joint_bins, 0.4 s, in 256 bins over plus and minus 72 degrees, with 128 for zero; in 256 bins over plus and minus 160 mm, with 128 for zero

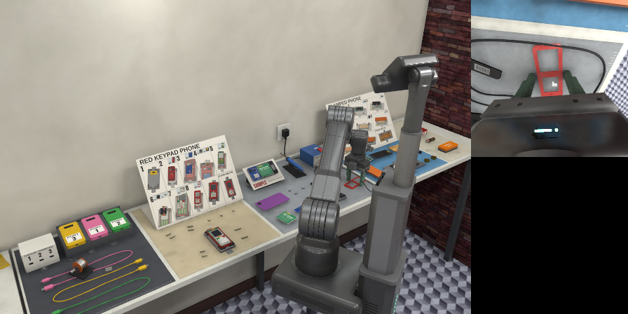R joints 78 71 46 0 63 29, 137 -691 835, 0 0 -100, -96 30 0, 61. Torso joints 500. Base. Camera -327 1117 1931, 47 -75 -47, -86 -51 -3

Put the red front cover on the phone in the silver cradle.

128 128 128 128 128 128 103 128 128 128 128
